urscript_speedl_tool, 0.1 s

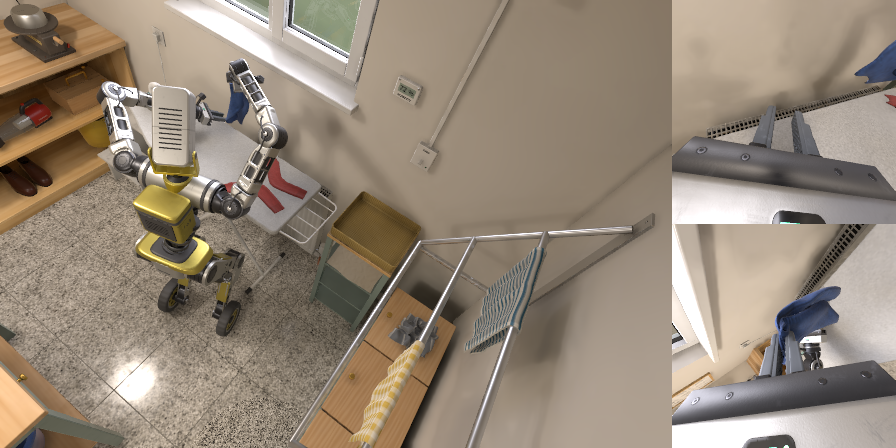R -253 946 1359, -17 74 65, 22 67 -71, 6. L -358 1237 1483, 76 45 47, 48 10 -87, 24. Base. Camera 2195, 14 80 58, 98 -18 0

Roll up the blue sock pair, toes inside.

speedl(in_tool([0.000, 0.000, 0.000, 0.00, 0.00, 0.00]), a=5) # right
rq_move(255) # right
speedl(in_tool([0.000, 0.000, 0.000, 0.00, 0.00, 0.00]), a=5) # left
rq_move(200) # left
set_base([0.000, 0.000, 0.00])
